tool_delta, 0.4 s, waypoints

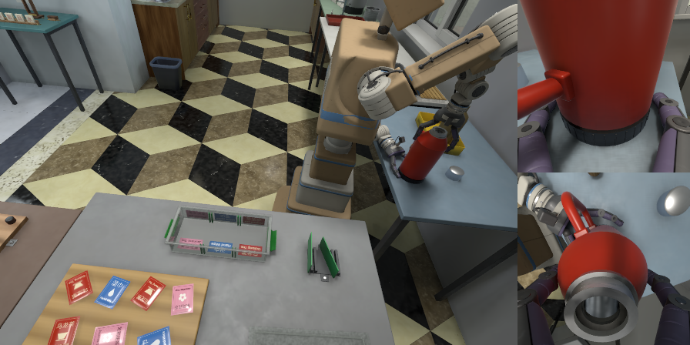R 709 594 796, 0 100 1, 83 1 -56, 99, tips 0 -59 146, 0 56 147. L 707 761 805, 35 18 -92, -93 0 -36, 124, tips 0 71 146, 0 -70 147. Base. Camera 1552, 4 71 71, 100 -6 0

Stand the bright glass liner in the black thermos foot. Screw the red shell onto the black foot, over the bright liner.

R500500500500500500486t500541497i500440485 L500499501499499500475t500488500i500513500 B500500500
